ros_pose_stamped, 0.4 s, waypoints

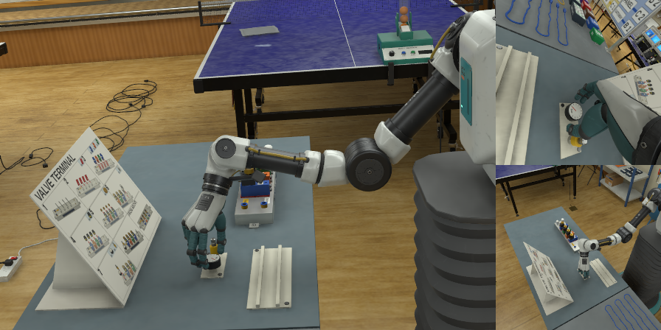R 591 -126 42, 1 0 -100, 50 87 1, 54, tips 15 12 125, 24 81 125, 6 82 125, -10 41 66, -21 39 59. Base. Camera 367 1267 795, 8 -93 -36, -99 -6 -9
pose: {position: {x: 0.5913, y: -0.1256, z: 0.0418}, orientation: {x: 0.257, y: 0.966, z: 0.003, w: 0.002}}
gripper: {position: 0.0540}
thumb: {thumb_x: 0.0147, thumb_y: 0.0125, thumb_z: 0.1246}
index: {index_x: 0.0237, index_y: 0.0812, index_z: 0.1254}
middle: {middle_x: 0.0065, middle_y: 0.0816, middle_z: 0.1253}
ring: {ring_x: -0.0101, ring_y: 0.0406, ring_z: 0.0660}
little: {little_x: -0.0213, little_y: 0.0392, little_z: 0.0594}
base: {forward: 0.0000, left: 0.0000, turn_left: 0.000}

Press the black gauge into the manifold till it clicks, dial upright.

pose: {position: {x: 0.5915, y: -0.1255, z: 0.0312}, orientation: {x: 0.257, y: 0.966, z: 0.003, w: 0.003}}
gripper: {position: 0.0541}
thumb: {thumb_x: 0.0148, thumb_y: 0.0122, thumb_z: 0.1246}
index: {index_x: 0.0237, index_y: 0.0814, index_z: 0.1254}
ring: {ring_x: -0.0102, ring_y: 0.0408, ring_z: 0.0655}
little: {little_x: -0.0214, little_y: 0.0396, little_z: 0.0590}
base: {forward: 0.0000, left: -0.0001, turn_left: 0.000}
